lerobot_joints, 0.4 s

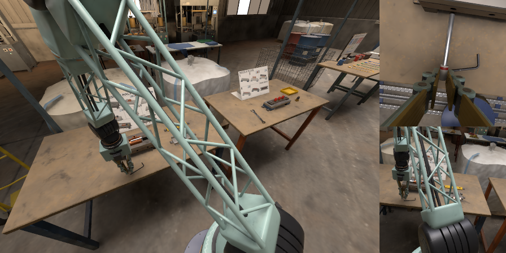R joints -29 41 121 1 18 28, 594 318 58, 0 0 -100, 1 -100 0, 14. Torso joints 189. Base. Camera 56 174 775, 67 -32 -67, -43 -90 0
{"j1.pos": -29.3, "j2.pos": 40.8, "j3.pos": 121.0, "j4.pos": 0.7, "j5.pos": 18.3, "j6.pos": 28.3, "grip.pos": 8, "t1.pos": 188.8, "forward.pos": 0.0, "left.pos": 0.0, "turn_left.pos": 0.0}

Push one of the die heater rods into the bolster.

{"j1.pos": -29.0, "j2.pos": 40.9, "j3.pos": 120.2, "j4.pos": 0.5, "j5.pos": 19.0, "j6.pos": 28.2, "grip.pos": 0, "t1.pos": 188.8, "forward.pos": 0.0, "left.pos": 0.0, "turn_left.pos": 0.0}
